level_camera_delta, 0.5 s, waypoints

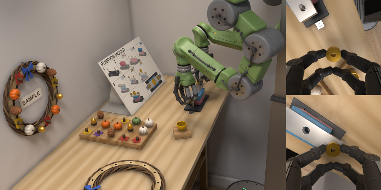R 236 722 1577, 0 100 0, -18 0 98, 23, tips 19 -19 146, 18 19 146, -18 6 141, -18 -6 141. L 123 713 1349, 0 100 0, 60 0 -80, 24, tips 18 20 146, 18 -20 146, -18 -7 142, -18 6 142. Base. Camera 818, -4 44 90, 100 9 0

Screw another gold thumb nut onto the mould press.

R496500484500608500485t500517493i500476490m500491497r500509497 L501500500500500500486t500486495i500521492m500504498r500496498 B500500500
